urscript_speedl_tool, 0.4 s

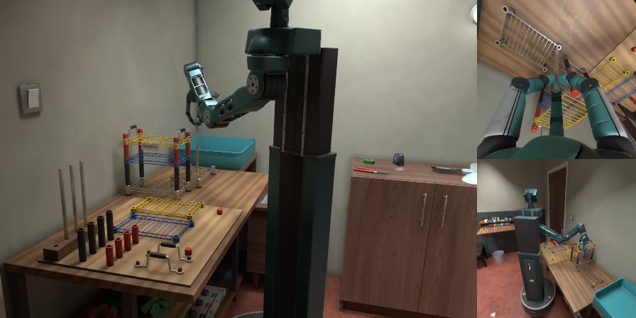R -180 295 1840, 0 100 0, -17 0 -99, 5, tips 0 -12 152, 9 5 152, -9 5 152. Base. Camera 603, 0 24 97, 100 -2 0

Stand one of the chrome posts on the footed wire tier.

speedl(in_tool([0.014, 0.015, -0.001, 0.00, 0.00, 0.00]), a=5)
rq_move(233)
set_thumb([0.000, 0.000, 0.000])
set_index([0.000, 0.000, 0.000])
set_middle([0.000, 0.000, 0.000])
set_base([0.000, 0.000, 0.000])
